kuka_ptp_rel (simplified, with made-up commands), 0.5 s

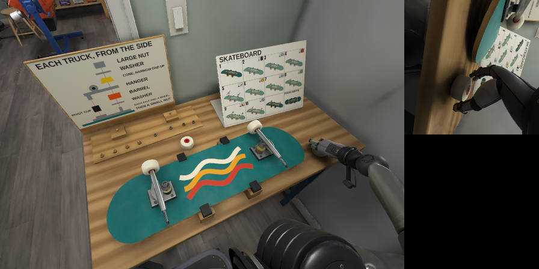R joints 119 129 53 83 -62 -29 -114, 284 -635 30, 36 -61 -71, 86 50 0, 68, tips 13 -1 104, 20 79 105, 5 80 105, -8 34 55. Torso joints 789. Base. Head -25 52. Camera 117 -35 635, 56 -26 -79, -42 -91 0

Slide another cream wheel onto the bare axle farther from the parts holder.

PTP_REL {A1 0.92, A2 0.05, A3 -0.92, A4 -0.71, A5 0.38, A6 0.06, A7 -0.96}
GRIP(66.3)
SET_thumb({thumb_x 0.1, thumb_y 3.0, thumb_z 0.0})
SET_index({index_x 0.0, index_y -2.6, index_z 0.0})
SET_middle({middle_x 0.0, middle_y -2.6, middle_z 0.0})
